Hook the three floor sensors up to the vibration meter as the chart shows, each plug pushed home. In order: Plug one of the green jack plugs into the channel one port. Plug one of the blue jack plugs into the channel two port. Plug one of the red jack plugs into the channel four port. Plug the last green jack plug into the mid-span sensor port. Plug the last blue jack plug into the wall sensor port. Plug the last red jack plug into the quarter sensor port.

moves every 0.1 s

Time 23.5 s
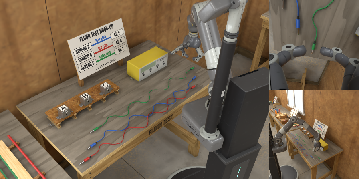C539 R596790685501600499421501561030t500470657i530623658m500523659r470623658e586668601

R517519522501511500500t500503500i500499501m500497499r500499501
R515522521501510500500t500506498i500496504m500494497r500496504
R513525518501508501500t500502500i500501499m500502501r500501499
R509526512501505500500
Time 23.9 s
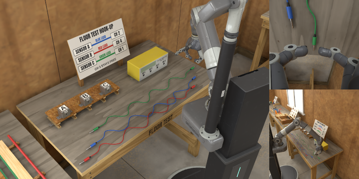C539 R603800694500600499431501572023t500474657i530622659m500521659r470622659e588677611

R505524505501503500500
R501515501
hold
R500500500
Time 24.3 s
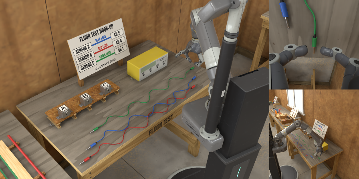C539 R603806695500600500432500573027t500474658i530624657m500524660r470624657e588681614

hold
hold
hold
R498511499
R497523499
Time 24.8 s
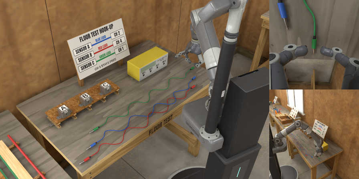C539 R603809694500600500432500573027t500474658i530624657m500524660r470624657e588682615

R497526500
R498522500
R500516499e496509505
R500511500
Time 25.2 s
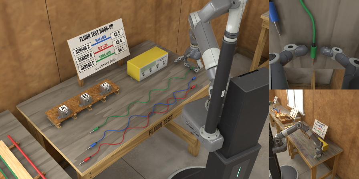C539 R602818694500600500432500573027t500474658i530624657m500524660r470624657e587687618

R500505500
hold
hold
hold
R500499500t500498500m500502500
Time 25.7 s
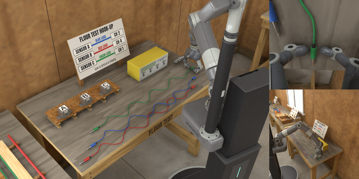C539 R602819695500600500432500573027t500474658i530624657m500524660r470624657e587688619

R500497499t500504500m500496500
R500499499t500505500m500495500
R500502500
Rt500504500m500495500
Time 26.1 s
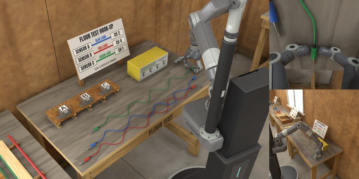C539 R602819694500600500432500573019t500478658i530624657m500520660r470624657e587688619

Rt500503500m500495500
Rm500495500
Rt500503500m500495500
Rt500504500m500495500
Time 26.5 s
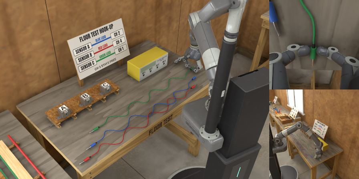C539 R602819694500600500432500573011t500480658i530624657m500515660r470624657e587688619

Rt500504500m500495500
Rt500502499i500500501m500496498r500500501
Rt500507495i500497503m500486491r500497503
Rt500513491i500493506m500478484r500493506
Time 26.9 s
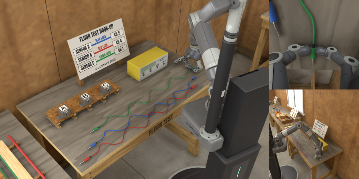C539 R602819694500600500432500573007t500482657i530623658m500512659r470623658e587688619

Rt500515490i500493506m500476483r500493506
R499498500t500516491i500492506m500476485r500492506
R500489499i500492506r500492506
R499480498500499500500i500492506r500492506
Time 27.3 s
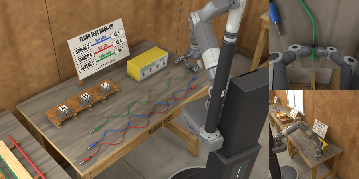C539 R602815694500600500432500573005t500483657i530614665m500512659r470614665e587687618

R493478492500494500500i500492505r500492505
R486482483500488501500i500492505r500492505
R479488474501482501500i500492505r500492505
R474492468502477502500i500492505r500492505
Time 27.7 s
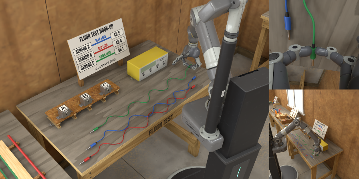C539 R595809685498600502417497556005t500483657i530605671m500512659r470605671e587677611

R468495464501473503500i500492505r500492505
R464496464501472503500i500492504r500492504
R461498467500472503500
R459499469500471503500e497489486
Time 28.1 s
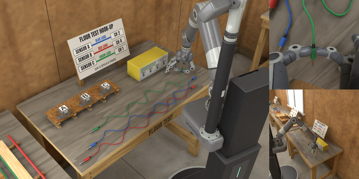C539 R579807670493600502402493516005t500483657i530597676m500512659r470597676e588668601

R458500471500471503500i500497501r500497501
R456499472499472503500
R454500474499472503500
R452500477499472503500
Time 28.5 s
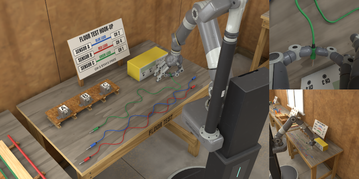C539 R559807658489599497405488472005t500483657i530594676m500512659r470594676e586665597

R450500480498472504500
R449501483498473503500
R455502488498477503500
R462504493498482502500
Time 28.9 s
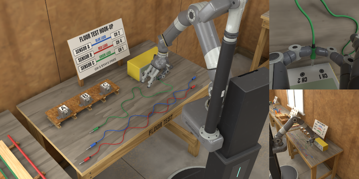C539 R538808651487599490423484438005t500483657i530594676m500512659r470594676e582667599

R472507502499489502500
R480510509500495502500e487514510
R489507507e491509506
R496502502500500500500e498503502
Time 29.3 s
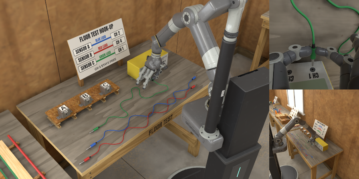C539 R530811653487598488428482433005t500483657i530594676m500512659r470594676e577673602

hold
hold
hold
R496500503500501500500
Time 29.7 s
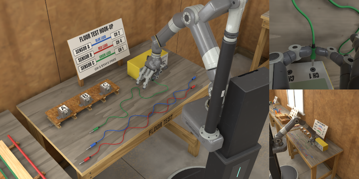C539 R530811653487598488428483433005t500483657i530594676m500512659r470594676e577673602

R493499506500502500500
R493499507500502500500
R494500506
R494500506
